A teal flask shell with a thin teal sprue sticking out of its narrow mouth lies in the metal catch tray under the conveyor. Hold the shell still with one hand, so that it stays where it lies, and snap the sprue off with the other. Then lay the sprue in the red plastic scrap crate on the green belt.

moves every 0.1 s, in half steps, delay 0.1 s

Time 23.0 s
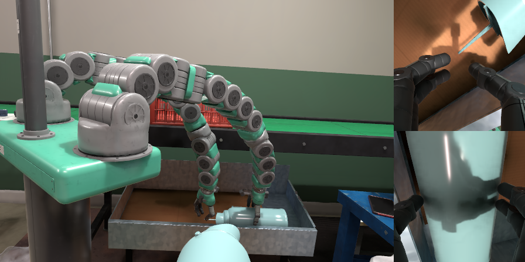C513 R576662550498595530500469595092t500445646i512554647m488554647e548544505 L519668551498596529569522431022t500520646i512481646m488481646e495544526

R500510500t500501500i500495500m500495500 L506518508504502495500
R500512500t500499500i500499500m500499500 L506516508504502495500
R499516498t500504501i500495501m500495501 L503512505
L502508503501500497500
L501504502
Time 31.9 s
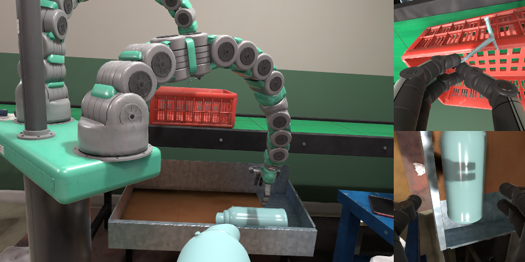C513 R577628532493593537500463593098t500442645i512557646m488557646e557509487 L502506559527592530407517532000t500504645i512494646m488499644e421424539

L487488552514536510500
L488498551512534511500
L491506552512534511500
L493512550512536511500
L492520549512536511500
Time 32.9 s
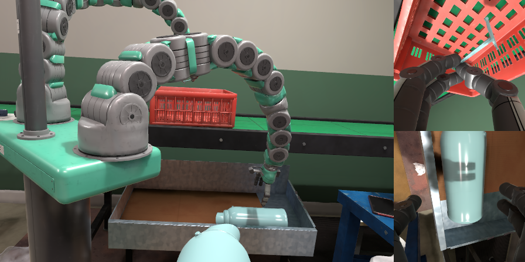C513 R577628532493593537500463593098t500442645i512557646m488557646e557508487 L498513584530590531444490582000t500504645i512494646m488499644e418432553

L499530520506516506500
L501516512504510502500
hold
L499502503500502500500
hold
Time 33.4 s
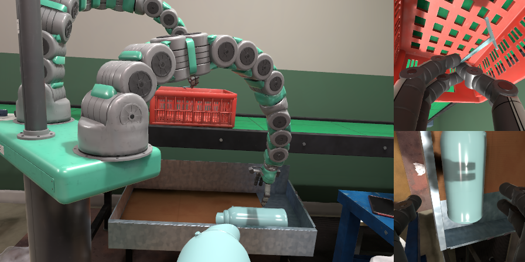C513 R577628532493593537500463593098t500442645i512557646m488557646e557509487 L498519588530590531453485587000t500504645i512494646m488499644e418435555

hold
L501508502502502499500
L503518505503504501500
L506534513503510501500
L511548519503514501500e517518515
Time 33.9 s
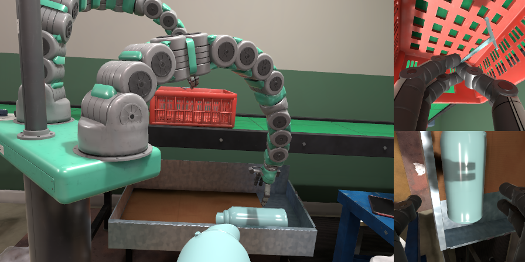C513 R577628532493593537500463593098t500442645i512557646m488557646e557508487 L498521589530590532456484588000t500504645i512494646m488499644e419437556

L512570526506520501500
L513586530507526503500
L513592530507530500500
L511596527508530502500t500489495i500517491
L509586521508528502500
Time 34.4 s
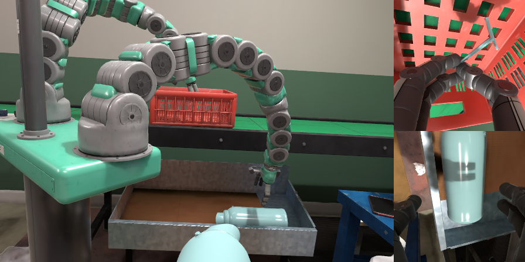C513 R577628532493593536500463593098t500442645i512557646m488557646e557508487 L502541596535589529476479595000t500504645i512494646m488499644e425448563

L506572513507526500500
L502556506504518499500e503540519
L502542503504512499500
L501530502
L498522501500502500500
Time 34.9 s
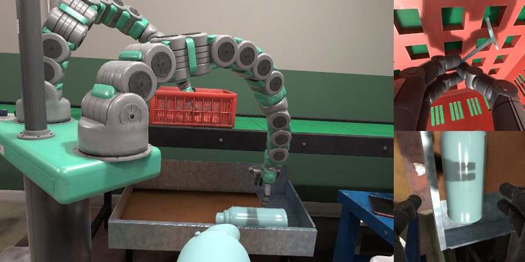C513 R577628532493593536500463593098t500442645i512557646m488557646e557508487 L503557598539588527492474596000t500505645i512494646m488499644e428457567

L498510501
hold
hold
Lt500491496i500512494m500505498
Lt500497498i500504498m500502499
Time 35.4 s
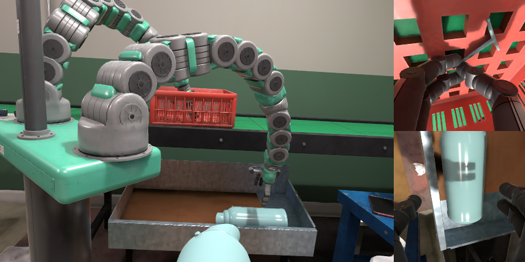C513 R577628532493593536500463593098t500442645i512557646m488557646e557509487 L503559598539588527492474596000t500505645i512494646m488499644e428458567

Lt500501500i500499500m500499500
Lt500501500i500499500m500499500
Lt500502500i500499500m500498500
Lt500502500i500498500m500497500
Lt500507500i500494500m500493501
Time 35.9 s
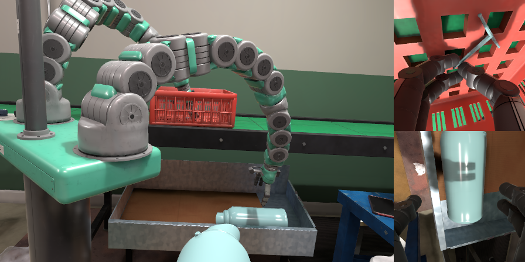C513 R577628532493593537500463593098t500442645i512557646m488557646e557509487 L503559598539588527492474596000t500507645i512492647m488498644e428458567

Lt500513500i500487500m500486502
Lt500516500i500479499m500481502
Lt500518500i500473499m500479501
Lt500515500i500470499m500482501
Li500473499m500488500
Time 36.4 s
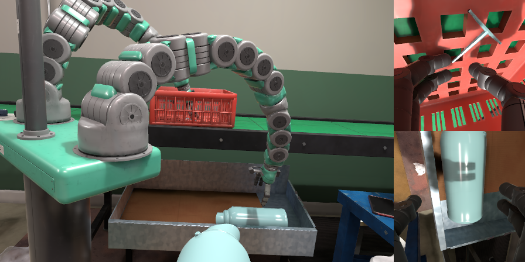C513 R577628532493593537500463593098t500442645i512557646m488557646e557509487 L503559598539588527492474596032t500526646i512476644m488477646e427458567

Li500476500
Li500480501
L502504499i500483503
L501498497500498500500i500485503
L501490497500496500500i500487504
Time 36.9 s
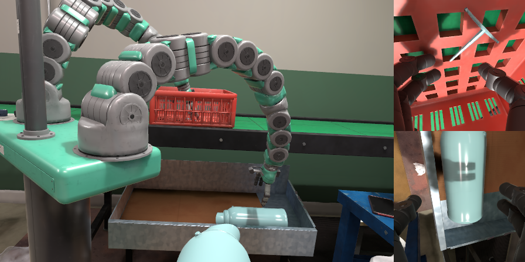C513 R577628532493593537500463593098t500442645i512557646m488557646e557509487 L503558599539588527492474596051t500533645i512461643m488468647e427457567

L501478497500492500500i500491503
L499464498497490499500i500498502
L497446495497486499500i500513501
L497430492494482499500i500516500
L498414489494478499500i500515499
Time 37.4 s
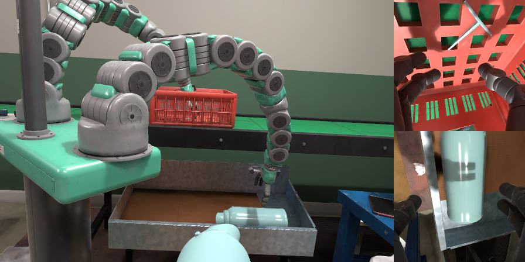C513 R577628532493593537500463593098t500442645i512557646m488557646e557509487 L502548598537588528483476596053t500533645i512456647m488468647e425450564

L495406489494476499500e482450473
L496400486494476499500
L493400486494476499500
L492412484494480499500
L494424484494482499500
